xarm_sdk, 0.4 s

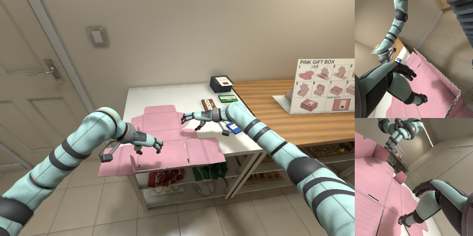R 577 -140 933, 22 46 -86, 22 83 51, 64, tips 13 1 104, 18 78 105, 4 77 105. L 439 42 962, 16 -2 -99, -1 100 -3, 49, tips 13 -8 105, 18 -70 106, 3 -70 105. Base. Head -8 38. Camera 127 -13 1411, 72 -11 -68, -14 -99 1
right.set_servo_cartesian([577.2, -140.3, 932.9, 149.5, 4.6, 162.3])
right.set_gripper_position(671)
right.move_thumb(12.7, 1.3, 104.3)
right.move_index(17.9, 77.9, 105.1)
right.move_middle(3.6, 77.2, 105.4)
left.set_servo_cartesian([438.7, 41.6, 961.8, -178.5, 9.2, -179.3])
left.set_gripper_position(518)
left.move_thumb(12.6, -8.4, 104.7)
left.move_index(17.6, -70.1, 105.5)
left.move_middle(3.0, -70.1, 105.3)
base.move(0.0, 0.0, 0.0)
head.move(-8.0, 37.7)

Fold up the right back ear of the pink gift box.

right.set_servo_cartesian([602.1, -175.2, 910.9, 136.4, 0.2, 156.3])
right.set_gripper_position(673)
right.move_thumb(12.9, 0.7, 104.3)
right.move_index(17.7, 77.6, 105.5)
right.move_middle(3.7, 77.0, 105.4)
left.set_servo_cartesian([430.6, 18.1, 917.3, -186.9, 10.0, -179.9])
left.set_gripper_position(665)
left.move_thumb(12.5, -1.0, 104.7)
left.move_index(17.6, -77.7, 105.5)
left.move_middle(3.0, -77.6, 105.3)
